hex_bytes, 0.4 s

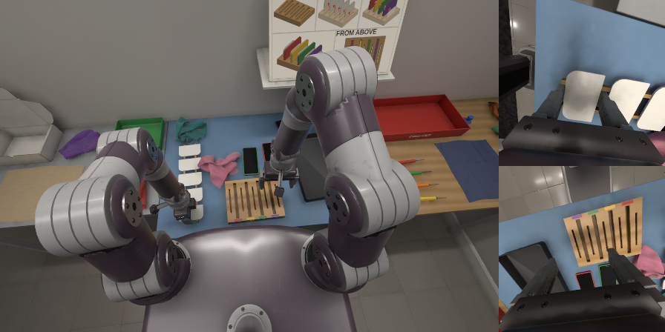R 95 700 328, 0 100 0, -100 0 -5, 94. L -240 851 270, 0 100 0, -14 -1 99, 63. Base. Head -3 60. Camera 1669, 0 87 50, 100 0 0

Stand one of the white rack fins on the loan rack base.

8008008008008008000007F87FD7FD8008008007D4800800800800800
